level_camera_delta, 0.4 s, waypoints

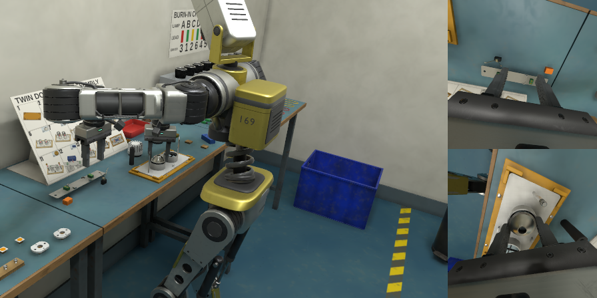R -159 661 1430, -1 100 0, -99 -1 -17, 50. L -335 591 1208, -1 100 0, -43 0 -90, 54. Base. Camera 713, 5 38 92, 99 -13 0

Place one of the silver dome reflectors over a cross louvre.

R500504500500500500490 L500500500 B500500500
